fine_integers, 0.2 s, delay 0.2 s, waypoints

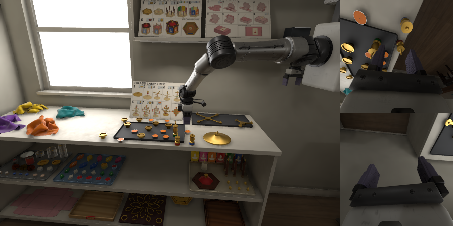R 453 -149 306, 0 0 -100, 1 100 0, 94. L 282 669 146, 0 0 -100, -98 18 0, 52. Base. Camera -707 966 570, 92 -19 -35, -19 -98 1
45293,-14920,30578,-129,-31398,27,9400,28221,66890,14645,20082,-24140,0,5243,0,0,0

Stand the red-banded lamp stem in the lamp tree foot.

45284,-14890,30600,8,-31420,15,9400,26793,72057,9743,22057,-22374,-85,5243,-3,6,-4
